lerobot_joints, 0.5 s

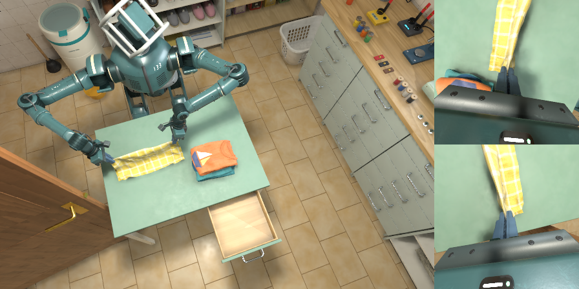R joints 105 72 -104 114 -76 69 -56, 430 -260 916, 15 34 -93, 98 7 18, 2. L joints 112 37 -110 120 -86 56 -5, 407 51 918, 19 -31 -93, -98 -7 -17, 2. Torso joints 316. Base. Camera 1015 108 2184, -39 11 -92, 26 97 0
{"right_j1.pos": 105.0, "right_j2.pos": 71.7, "right_j3.pos": -104.0, "right_j4.pos": 114.3, "right_j5.pos": -76.0, "right_j6.pos": 68.7, "right_j7.pos": -55.9, "right_grip.pos": 2, "left_j1.pos": 112.1, "left_j2.pos": 36.6, "left_j3.pos": -110.5, "left_j4.pos": 120.4, "left_j5.pos": -86.5, "left_j6.pos": 55.5, "left_j7.pos": -5.0, "left_grip.pos": 2, "t1.pos": 316.4, "forward.pos": 0.0, "left.pos": 0.0, "turn_left.pos": 0.0}

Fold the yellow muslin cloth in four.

{"right_j1.pos": 100.2, "right_j2.pos": 80.1, "right_j3.pos": -106.2, "right_j4.pos": 122.9, "right_j5.pos": -80.9, "right_j6.pos": 61.3, "right_j7.pos": -57.1, "right_grip.pos": 0, "left_j1.pos": 109.4, "left_j2.pos": 37.3, "left_j3.pos": -115.3, "left_j4.pos": 129.9, "left_j5.pos": -101.8, "left_j6.pos": 50.2, "left_j7.pos": 8.1, "left_grip.pos": 1, "t1.pos": 316.0, "forward.pos": 0.1, "left.pos": 0.1, "turn_left.pos": 0.0}
